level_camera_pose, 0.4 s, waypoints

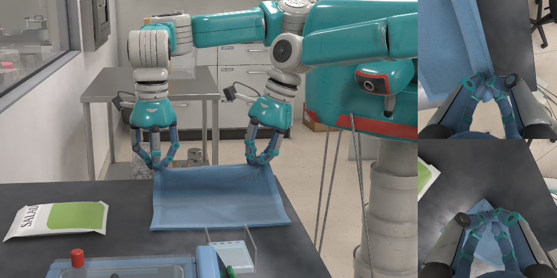R -103 323 910, 2 100 -1, 98 -1 18, 5, tips 0 -7 123, 9 0 124, 0 12 123, -9 0 122. L 86 324 933, -32 95 1, -57 -20 80, 0, tips 0 3 120, 5 0 125, 0 -10 121, -10 0 121. Camera 396, 0 29 96, 100 1 0
R474581478502600499598499518005t500500500i500500500m500500500r500500500 L522581483468595501443480580000t500500500i500500500m500500500r500500500

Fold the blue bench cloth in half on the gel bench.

R473582482501600499599499517000t500531475i461500461m500461464r537500464 L522583488466594502444477580000t500477480i460500456m500533470r536500467
